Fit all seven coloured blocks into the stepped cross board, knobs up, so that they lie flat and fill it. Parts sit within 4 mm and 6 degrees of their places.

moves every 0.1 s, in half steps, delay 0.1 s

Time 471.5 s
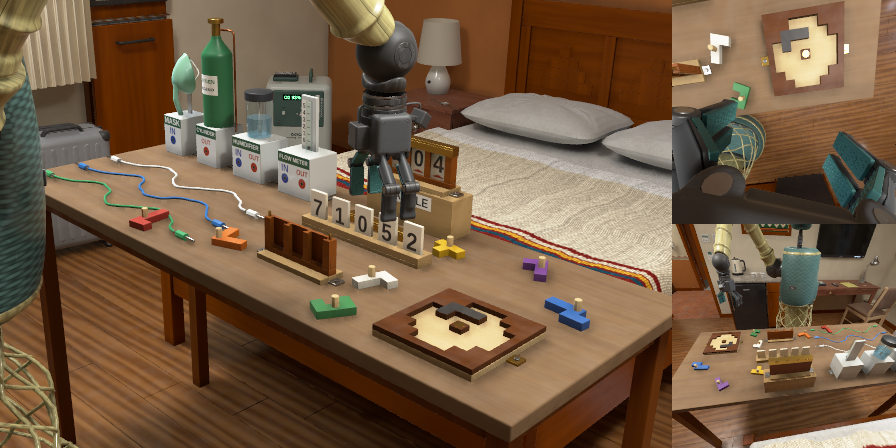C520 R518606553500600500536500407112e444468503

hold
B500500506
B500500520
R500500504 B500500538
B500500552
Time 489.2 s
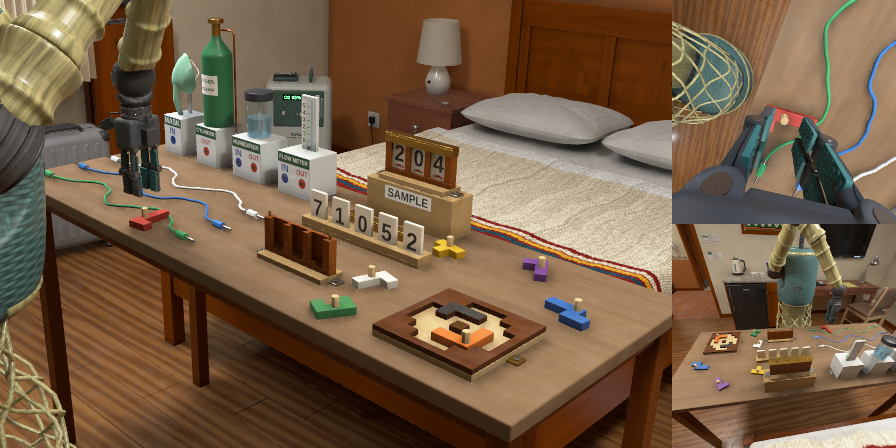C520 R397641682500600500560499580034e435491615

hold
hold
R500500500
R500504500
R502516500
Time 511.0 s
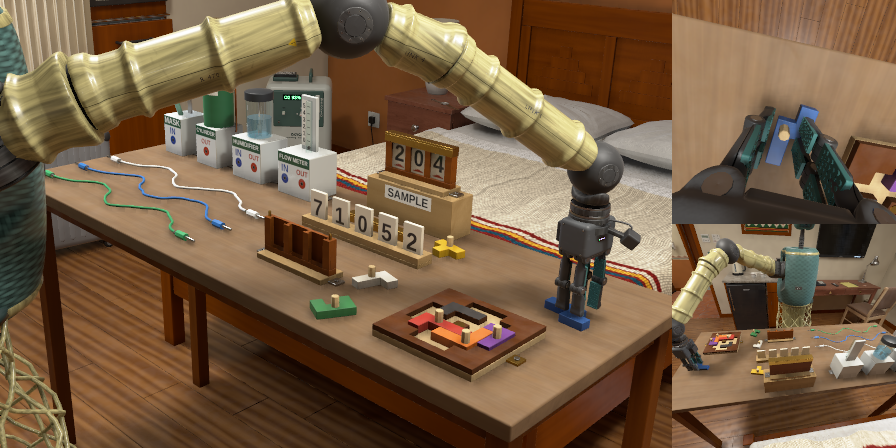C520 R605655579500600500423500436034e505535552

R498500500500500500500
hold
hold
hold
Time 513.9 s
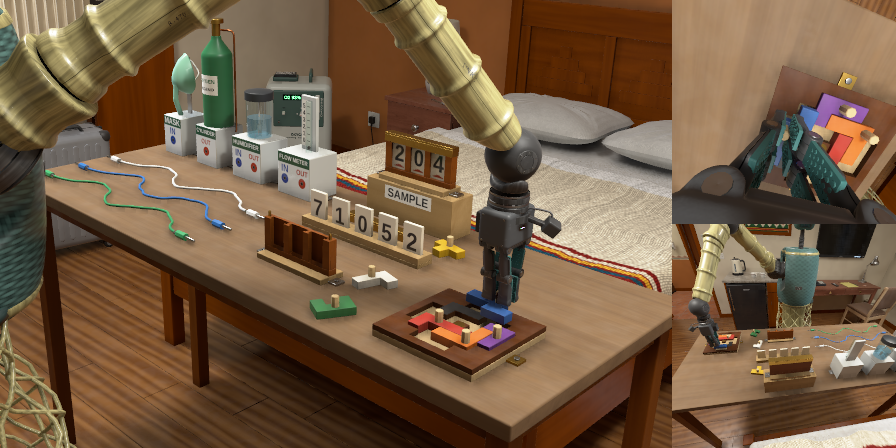C520 R569648569500600501433501425008e490503541

R498508502
R498506500
R500506500
R500508500
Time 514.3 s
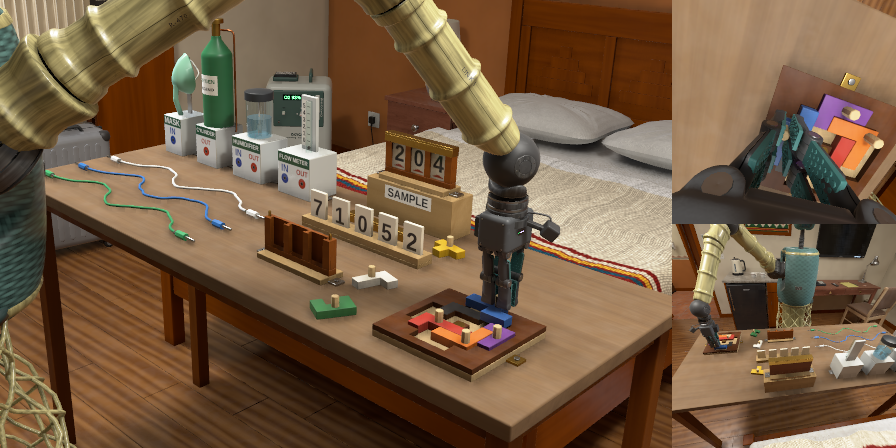C520 R569649569500600501433501425008e491504542

R498508500
R498508500
R500510500
R500506502
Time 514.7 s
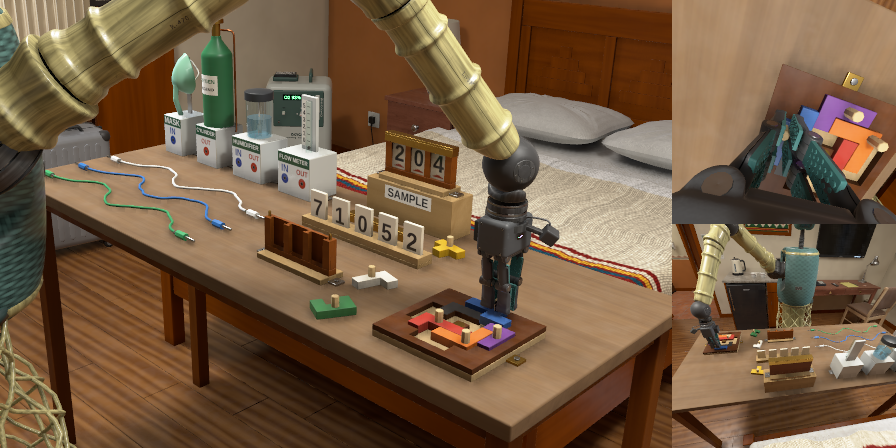C520 R569652569500600501433501425008e492505542

R500504502
hold
hold
R500502500500500500526
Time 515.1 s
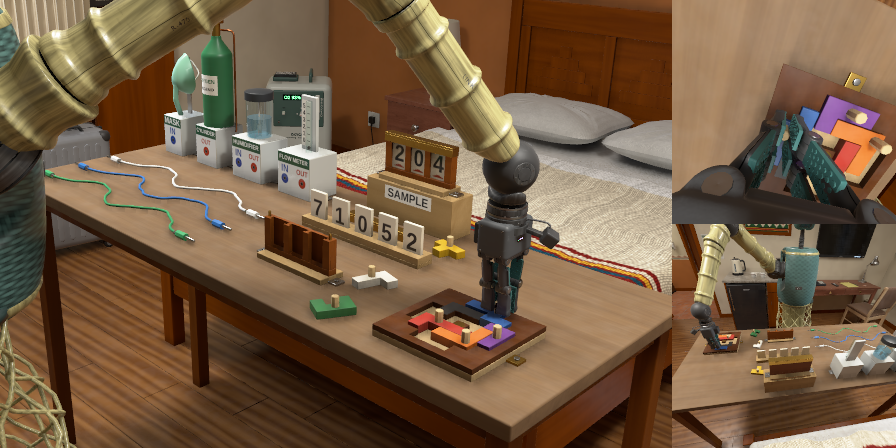C520 R569652569500600501434500425008e492505542

hold
hold
R498498500
hold
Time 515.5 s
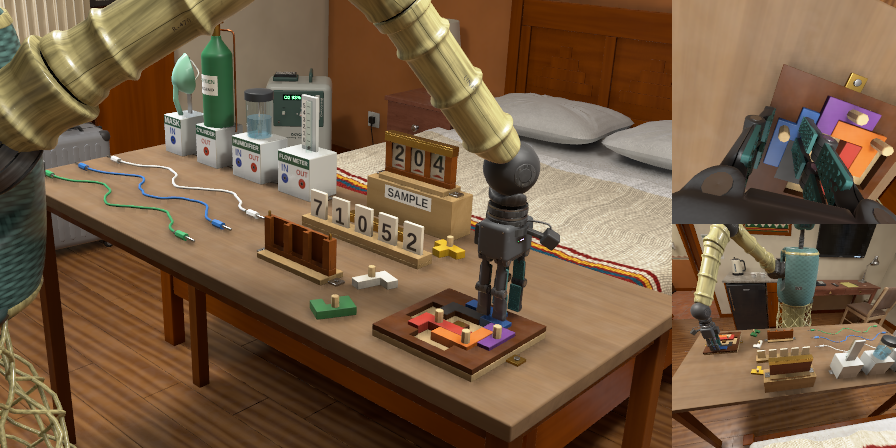C520 R569652569500600501434500425034e492506542

hold
hold
R500484502
R498464502
R496438508500502500500e478466493
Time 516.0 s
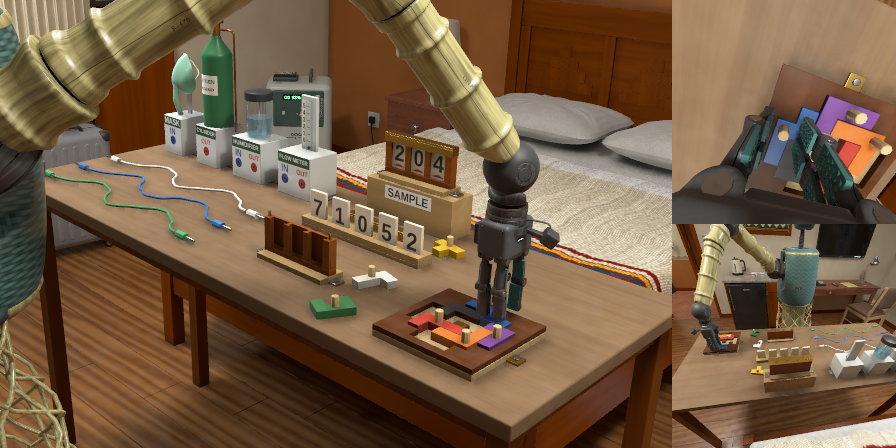C520 R569650569500600501433500425034e491503542

R495424520e472460499
R492434552500504500500e473466525
R488456583498508500500e478480553
R487480601498510500500e485496571
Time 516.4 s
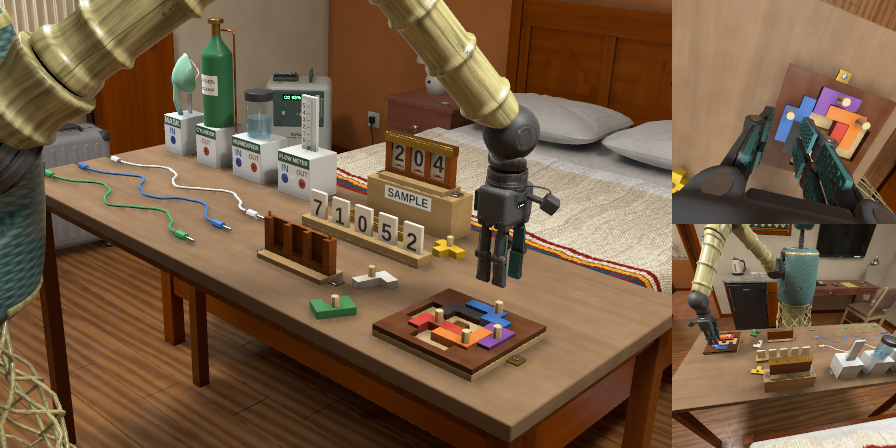C520 R568637577500600501432501427034e485496547

R485494605500510500500
R483500605500510500500
R483500605500512500500
R483500609502512500500
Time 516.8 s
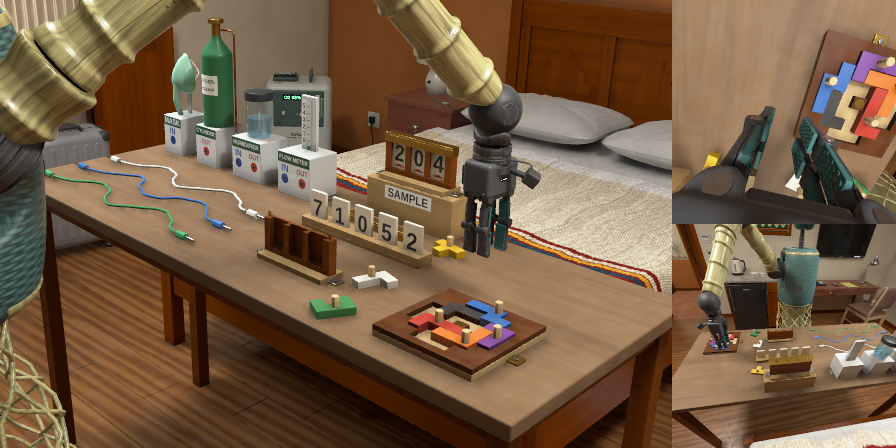C520 R565635599500600500426500433034e482498564

R483498607502510500500
R485498605500510500500
R485498607500512500500
R483502607500512500500e487526563
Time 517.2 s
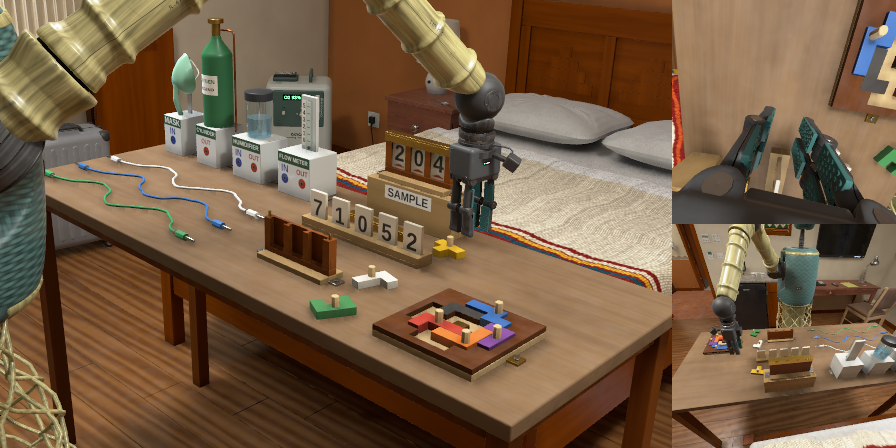C520 R562635622500600499421500439034e479502580

R485504605502510500500e489530559
R486512595502508500500e489534559
R486522585e490536552
R491528556500502500500e498532536
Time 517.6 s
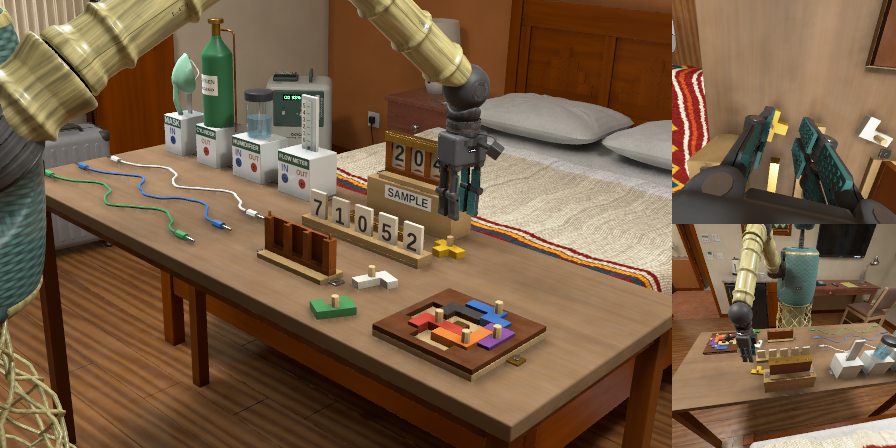C520 R559637643500600500416500445034e476510593

R495528528
R500516510
hold
hold
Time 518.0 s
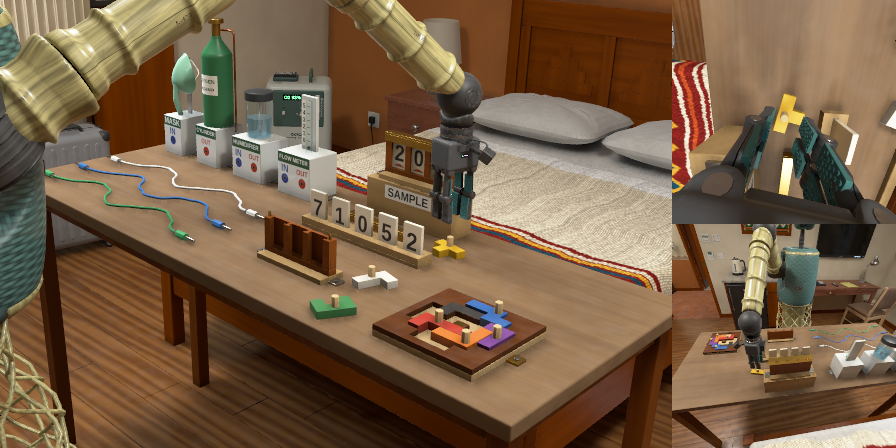C520 R558642649500600500416499446034e477513596

hold
hold
hold
R500500498
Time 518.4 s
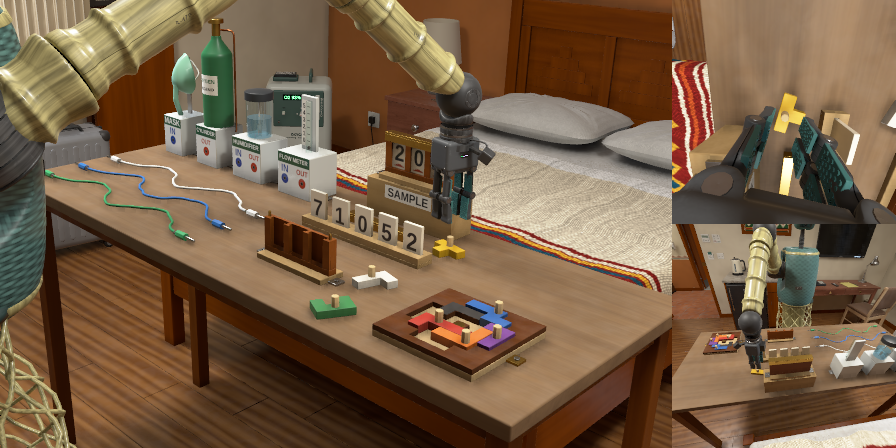C520 R558642649500600500416500446034e477513596

hold
R500500498
hold
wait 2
R498516498
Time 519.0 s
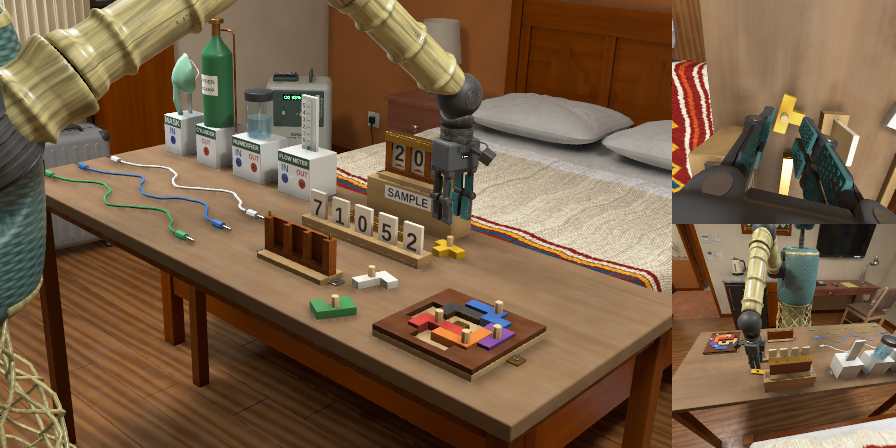C520 R558642649500600500416500446034e477513596

R500534498
R500548498
R502550498
R500544498
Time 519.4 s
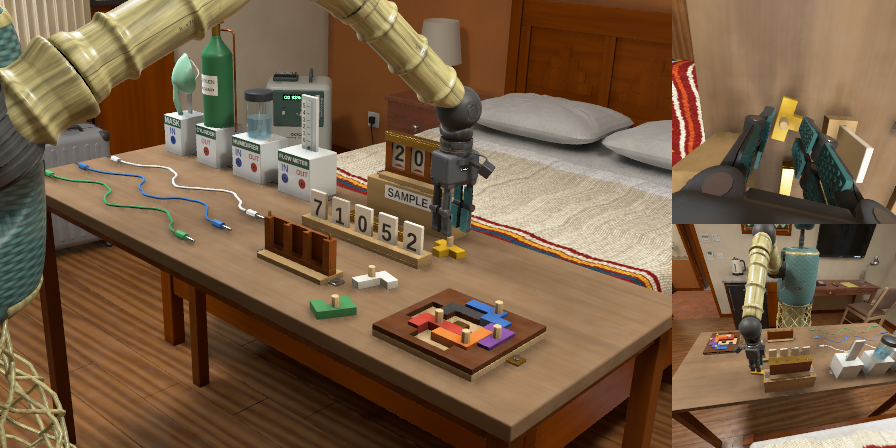C520 R558652648499600500416499446034e479518597

R500530500
R500516500
hold
hold
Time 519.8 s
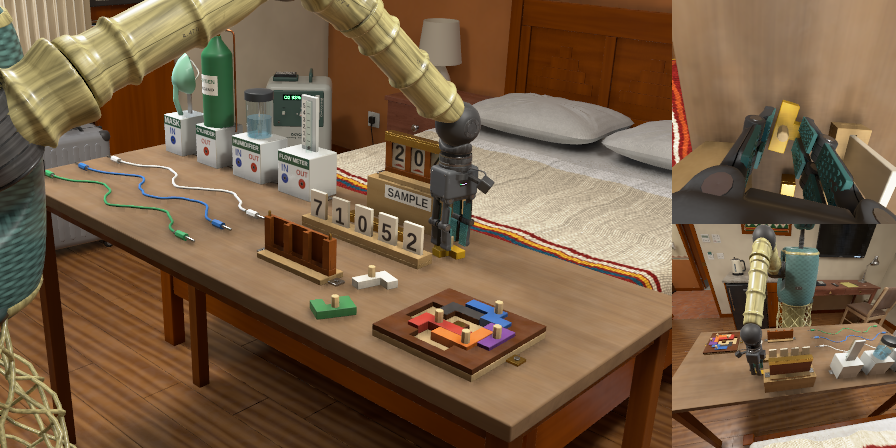C520 R558655648500600500416500446034e480521598

R498498500500502500466
hold
hold
R500498500
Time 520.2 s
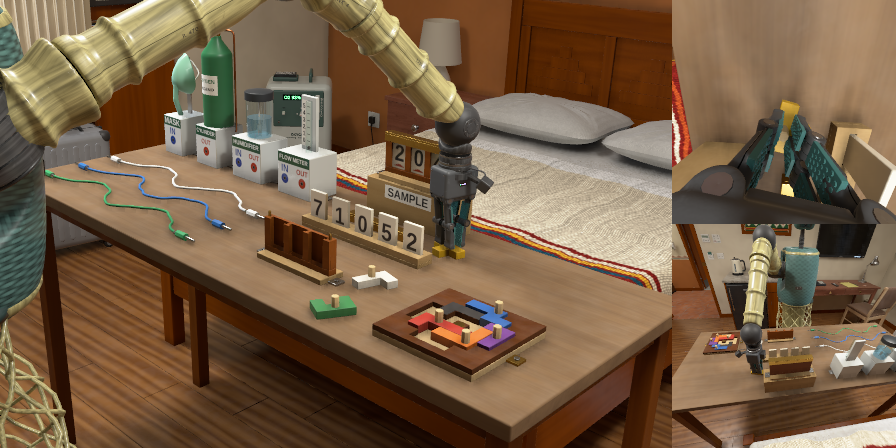C520 R558655648500600500416499446008e480521598

hold
hold
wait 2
R500498502
hold
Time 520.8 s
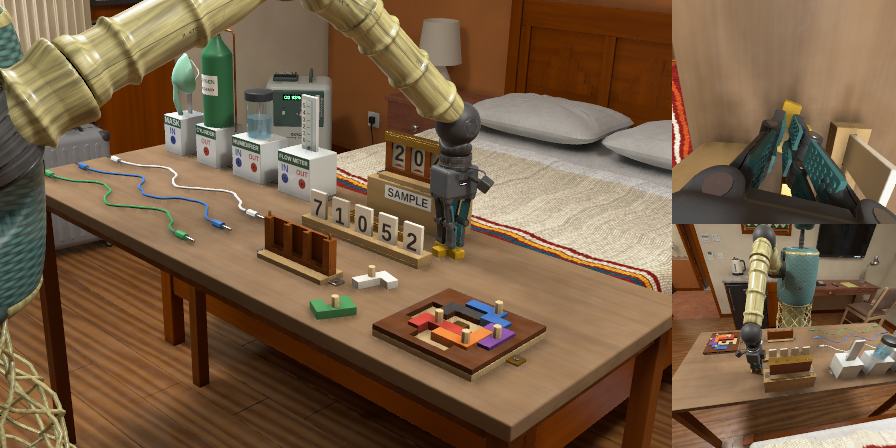C520 R558655648500600500416499446008e480521598

hold
hold
R498482500
R498462500500498500500
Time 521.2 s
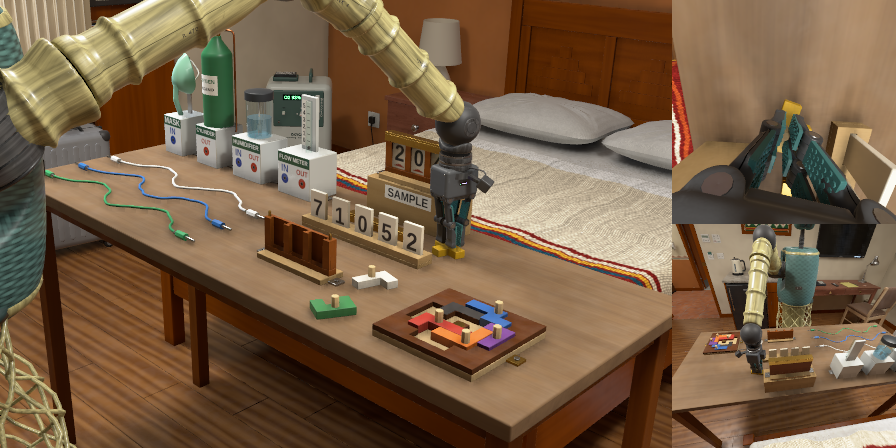C520 R558653649500600500416500446008e480520598

R498430498500494498500
R496410492500488500500
R493406470500472500500e488432449
R488418447500454500500e497428426
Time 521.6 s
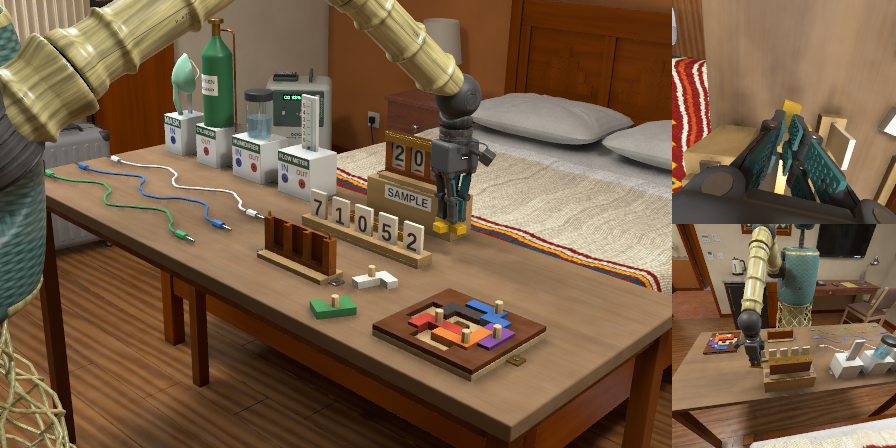C520 R558637646501600500422500437008e476508592

R483448427500444502500
R480474417498440502500
R478494413498436500500
R478498413498438500500
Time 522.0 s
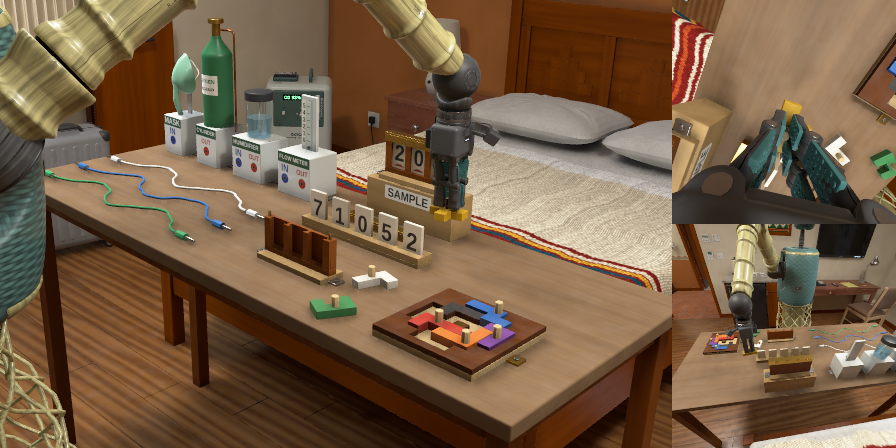C520 R553630629500600500457500410008e477496574

R478500411498438500500
R478500411498438502500e516478401
R476500411498438502500e515482395
R478500411500438500500
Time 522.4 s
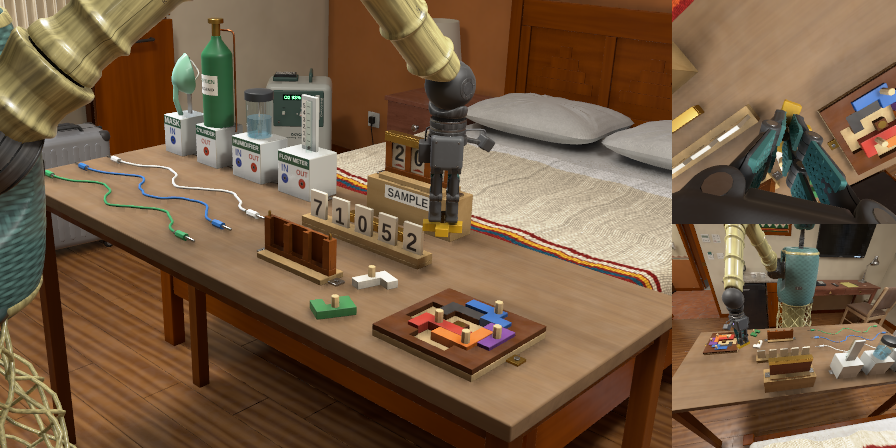C520 R548630610500600500502500400008e480491553

R478500413500440500500
R478500413498440500500
R478500411498438500500
R478502411498438500500
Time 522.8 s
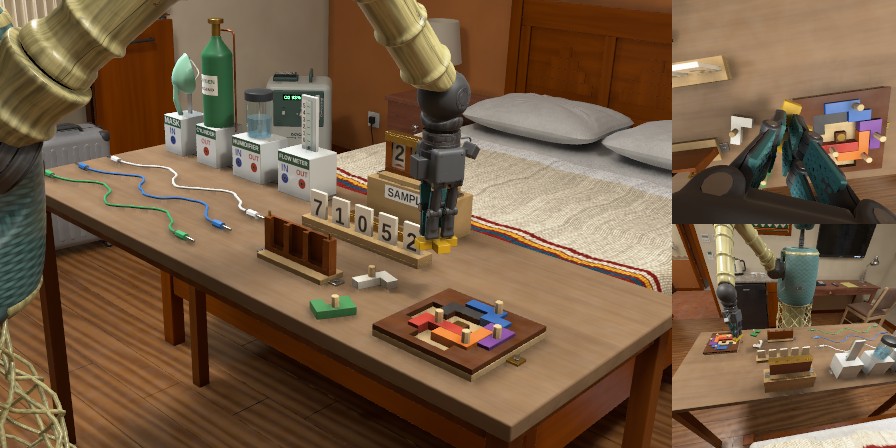C520 R544630591501600500547500412008e480489531

R476518409498444502500e503510400
R476538415498454502500e510522411
R485558443498472500500
R495568474500488500500
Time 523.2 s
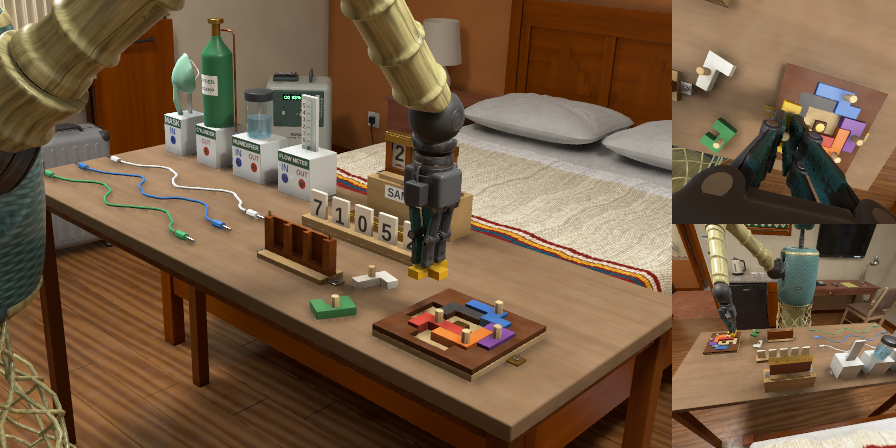C520 R539637574500600500574500432008e482492514

R498560496
R500540500
R498518500500500498500
R498504500
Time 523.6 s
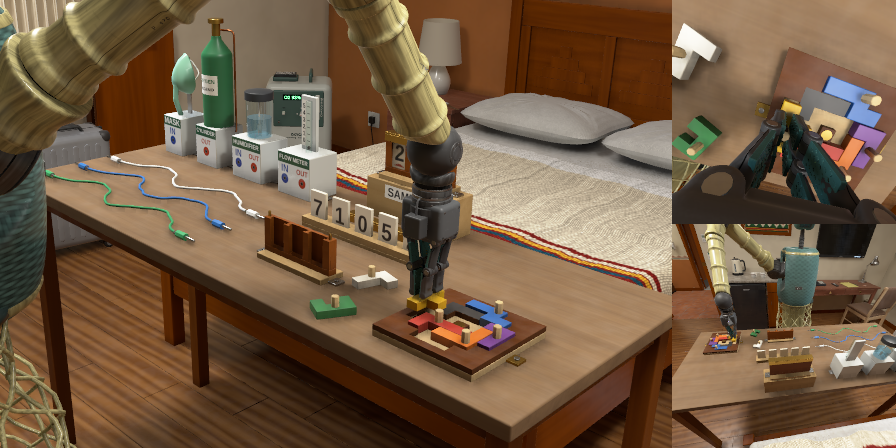C520 R539647573500600500575500433008e486497516

hold
hold
R500504500500500502500
R500508500
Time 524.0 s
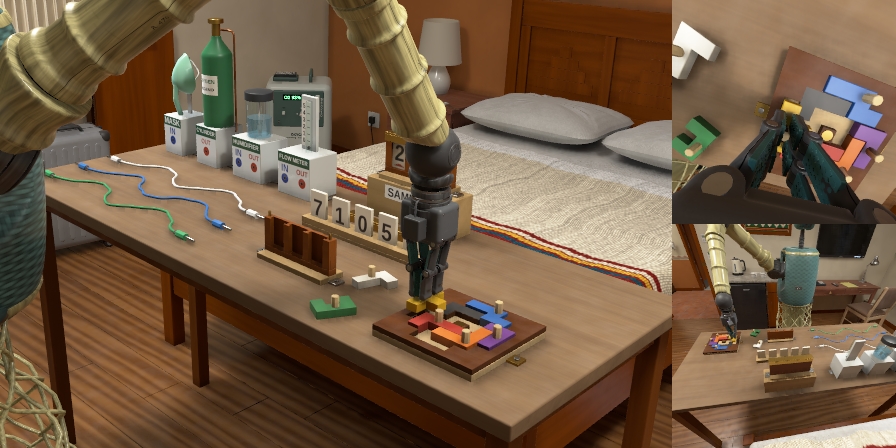C520 R539647573500600500575500434008e486497517

R500508500
R500506502
R498506502
R498506502
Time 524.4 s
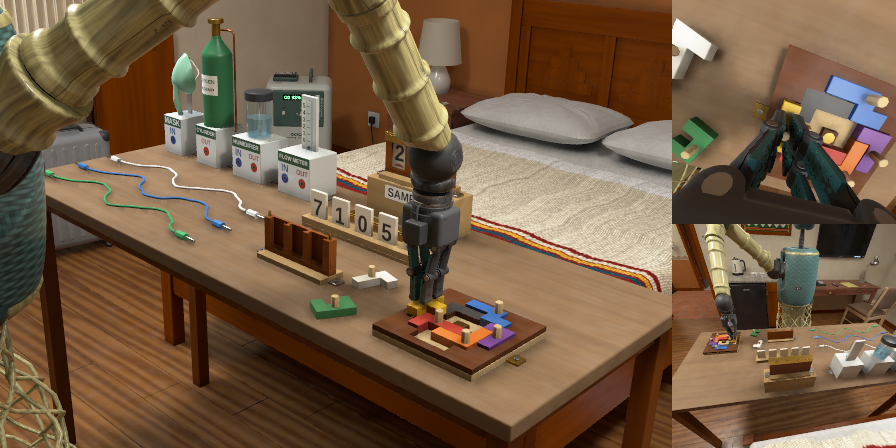C520 R539649574499600500575501434008e487498517

R500506500
R500508500
R498508500
R498508500
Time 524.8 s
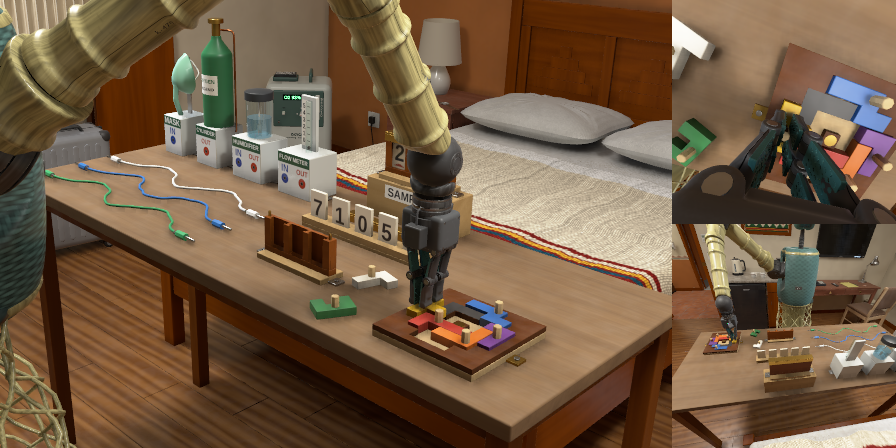C520 R539651574499600500575501434008e488499518

R498506500
R498506500
hold
hold
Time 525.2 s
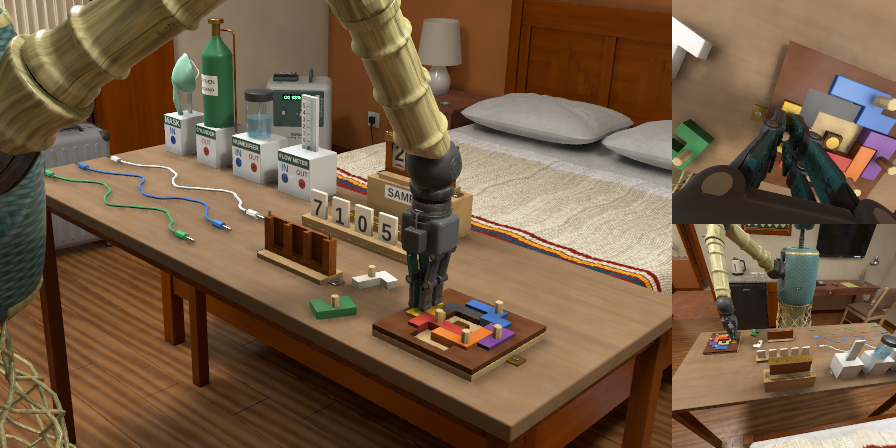C520 R539652574499600500575501434008e488500518

R498500500500500500526
hold
hold
hold
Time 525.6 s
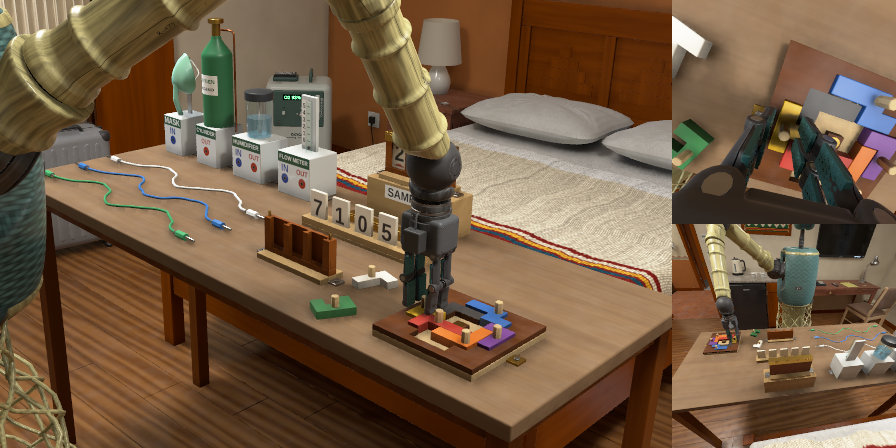C520 R539652573499600500575501434034e488500518

hold
hold
R500484502
R498466502e489488480
R492442500500504500500e475472473
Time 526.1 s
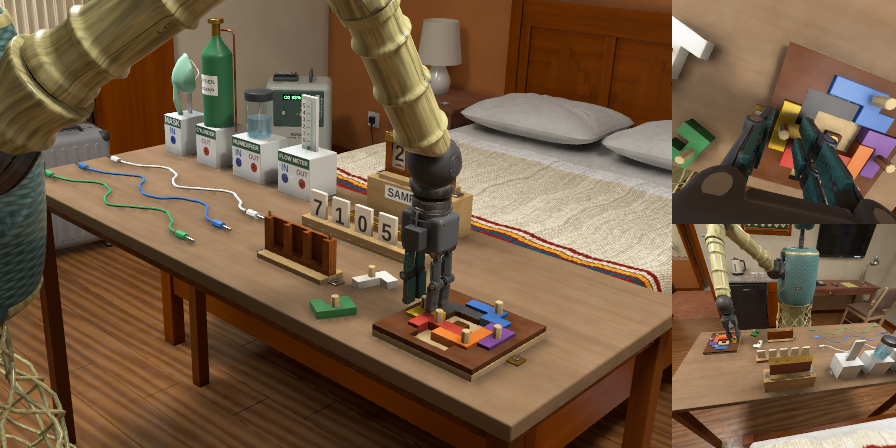C520 R539649574499600500575501434034e487498517

R482428501500508500500
R460434506500518500500
R436454509500530500500
R420476510498534500500
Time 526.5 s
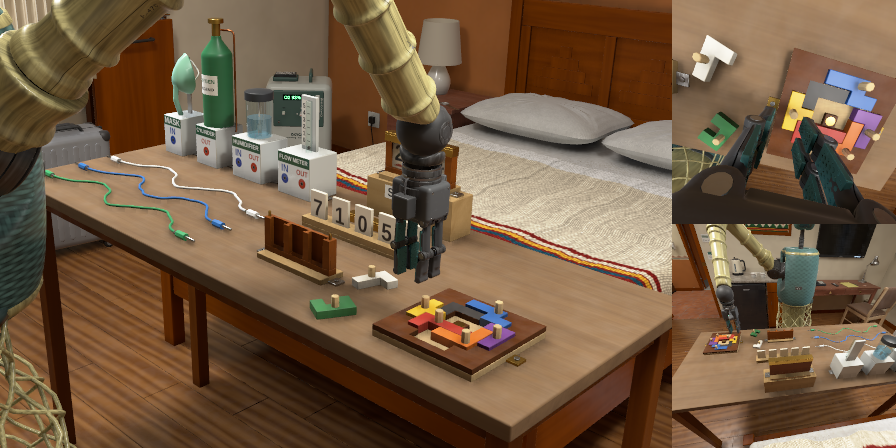C520 R529635575500600501563501422034e478487516

R414492510498536500500
R414502512500536500500
R416506512500534500500
R418514510500532502500e470472555
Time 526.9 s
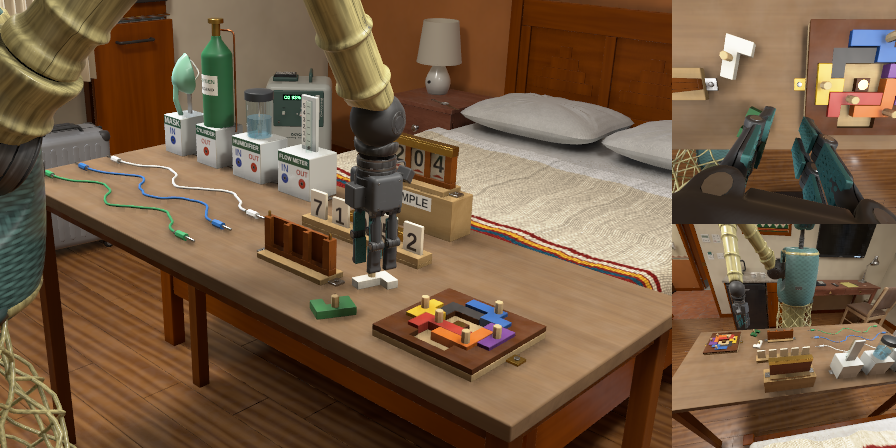C520 R513636577501600500543500410034e468477529

R426522507500526502500e480484555
R450530504500516500500e494498546
R476530503500508500500
R492518502
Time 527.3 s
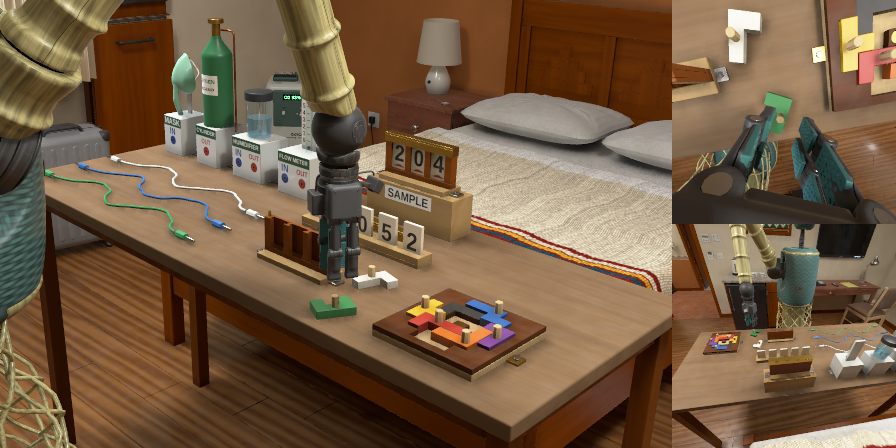C520 R502642578500600500530500405034e466475539

hold
R498498500
hold
R500502500
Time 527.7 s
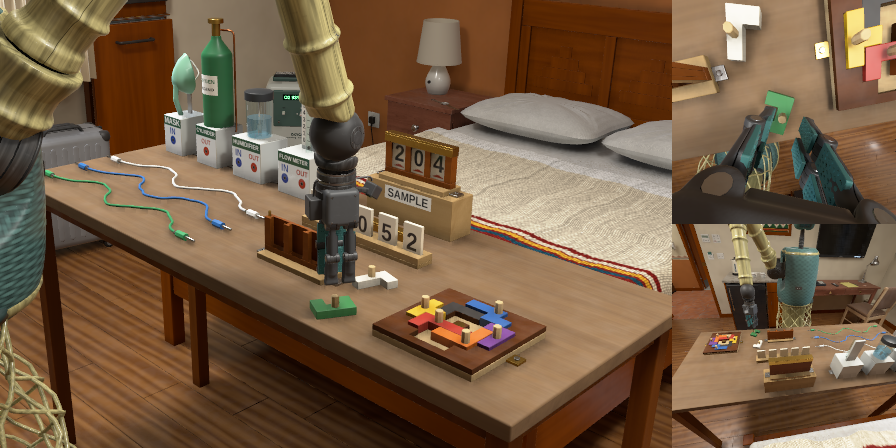C520 R501642578500600500530500405034e466475539

R500516502
R498530504
R496544504
R498548502
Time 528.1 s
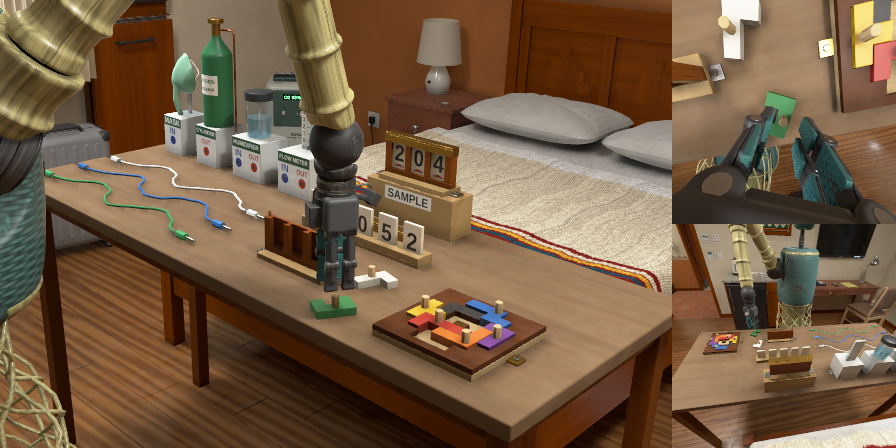C520 R501648579500600500530500405034e470479544

R498540500
R500528500
R500514500
hold
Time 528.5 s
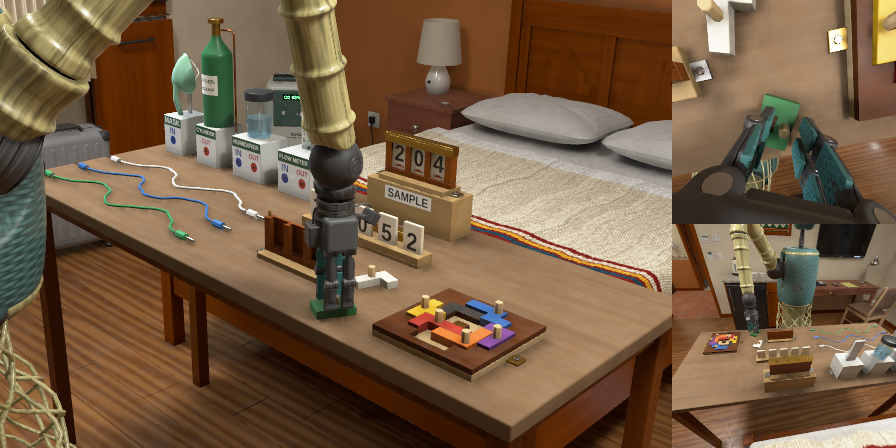C520 R501655578500600500530500405034e473483549

hold
R498498500500500500466
hold
hold
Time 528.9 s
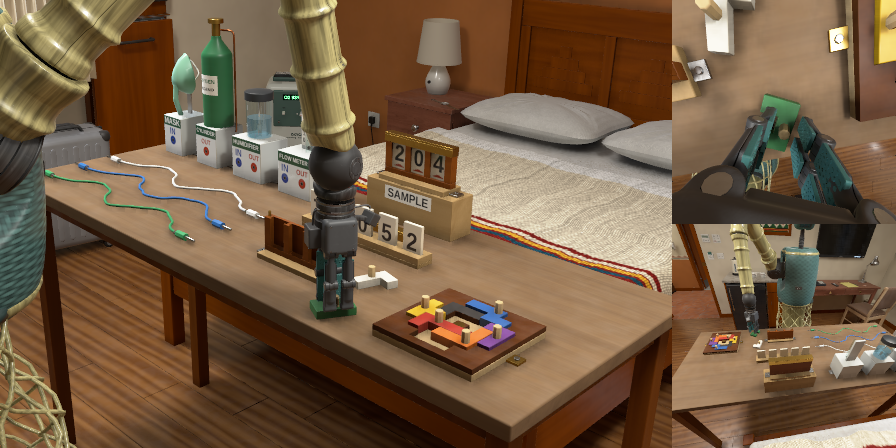C520 R501654579500600500530500405008e473483549

hold
hold
hold
R500484502
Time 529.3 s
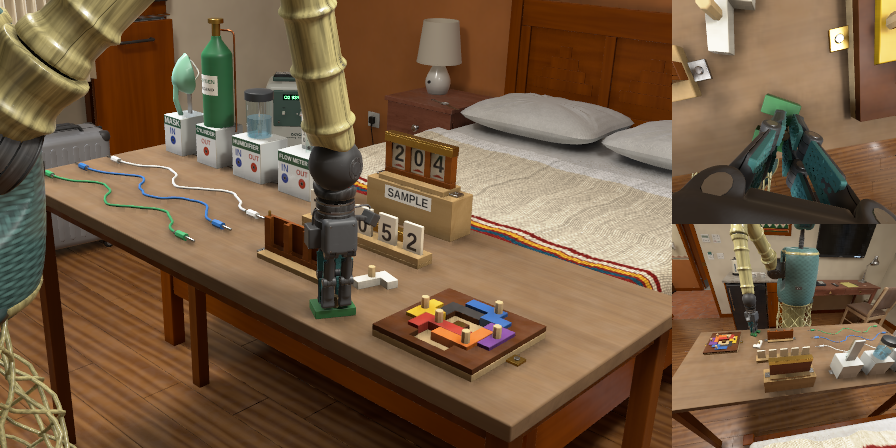C520 R501655579500600500530500405008e473483549

R500464500500498500500
R500434500500492500500
R502416498500484500500
R514416495498468500500e472468407
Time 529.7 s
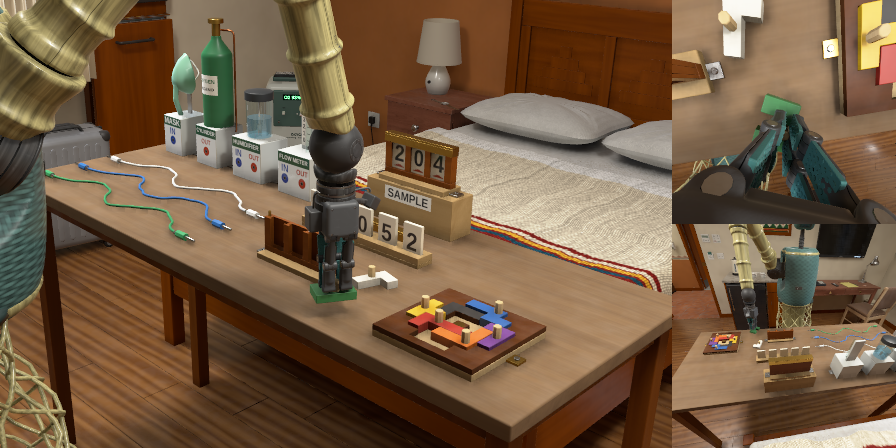C520 R501642578500600501536500407008e467476539

R528432493498450502500e491490394
R542452492500442502500e509512397
R550470490500440502500e522526407
R553482488500440500500e532536416
